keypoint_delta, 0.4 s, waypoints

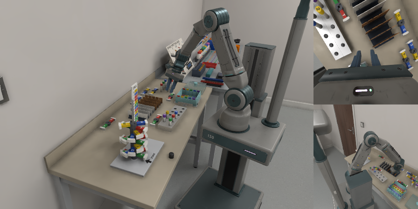R 90 579 1330, -31 94 -16, -68 -10 72, 28. Base. Camera 1491, 1 46 89, 100 -2 0

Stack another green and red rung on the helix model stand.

R523559663536501490511498450 B500500500
